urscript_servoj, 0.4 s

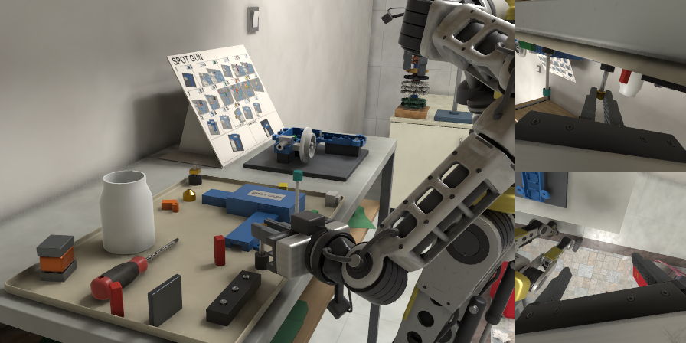R joints 110 78 -96 126 101 -98 4, 330 -309 221, 0 0 -100, 71 -71 0, 110. L joints 99 144 -144 89 13 65 -142, 138 524 70, 98 -17 -9, 18 98 0, 14. Torso joints 465. Base. Camera -328 1050 391, 64 -70 -31, -74 -68 1
servoj([1.9124, 1.3621, -1.6735, 2.1992, 1.7637, -1.7168, 0.0646]) # right
rq_move(0) # right
servoj([1.7229, 2.5135, -2.5106, 1.5476, 0.2205, 1.1377, -2.4728]) # left
rq_move(223) # left
set_torso([0.465])
set_base([0.000, 0.000, 0.0000])

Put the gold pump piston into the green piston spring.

servoj([1.9106, 1.3618, -1.6746, 2.1981, 1.7620, -1.7149, 0.0635]) # right
servoj([1.4050, 2.4611, -2.3416, 1.7559, 0.4294, 1.0666, -2.4081]) # left
rq_move(232) # left
set_base([0.000, 0.000, 0.0004])
